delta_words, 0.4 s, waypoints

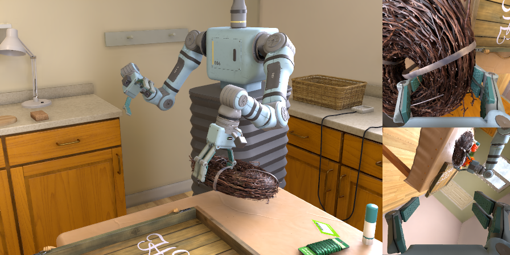R -195 325 1396, 25 32 -91, 67 -74 -7, 110. L 55 465 1050, -25 97 -8, -80 -25 -54, 91. Camera 567, -1 29 96, 100 2 0

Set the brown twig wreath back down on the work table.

R away 1 tipaway 0 L right 53 down 42 near 5 tipaway 3 cw 9 tipright 10 close 9
